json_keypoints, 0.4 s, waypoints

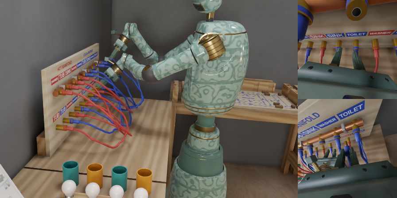R 595 -156 1114, 52 18 -84, 0 -98 -22, 15. L 625 -5 978, 68 15 -72, -12 -94 -31, 32. Base. Camera 215 1594 1460, 7 -95 -32, -99 -10 6
{"right": {"points": [532.3, -177.6, 1213.8, 594.6, -138.4, 1117.4, 594.5, -172.8, 1109.8]}, "left": {"points": [543.2, -23.0, 1064.2, 621.6, -29.8, 970.0, 628.1, 19.4, 986.2]}, "base": [0.0, 0.0, 0.000]}

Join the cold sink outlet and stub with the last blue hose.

{"right": {"points": [532.3, -172.5, 1213.6, 594.6, -140.7, 1115.6, 594.5, -160.5, 1111.2]}, "left": {"points": [514.1, 12.2, 1163.4, 572.2, -17.0, 1059.2, 584.8, 33.3, 1065.2]}, "base": [0.1, 0.0, 0.000]}
